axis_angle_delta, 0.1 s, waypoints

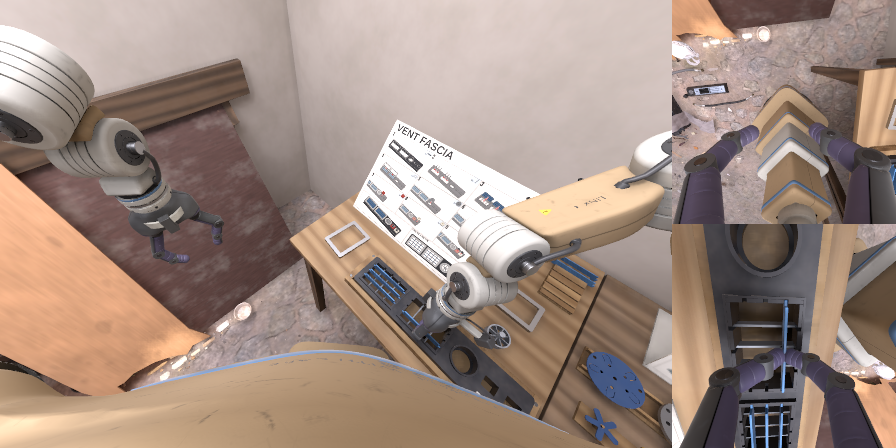R 213 -181 56, -6 6 -100, -71 69 8, 0, tips 0 -6 145, 0 7 146. L 293 298 209, 0 0 -100, 67 -74 0, 50, tips 0 34 146, 0 -33 147. Base. Camera 91 7 607, 58 4 -81, 8 -100 0

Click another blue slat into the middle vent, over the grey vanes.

right position: 0.0 0.0 0.1; rotation: -0.05 0.05 1.00 0.6; gripper: 0.3; thumb: 0.0 -0.4 0.0; index: 0.0 0.4 0.0
left position: 0.0 0.0 0.0; rotation: 0.99 0.11 0.10 0.1; gripper: 5.0; thumb: 0.0 0.1 0.0; index: 0.0 0.0 0.0
base: 0.0 0.0 0.0
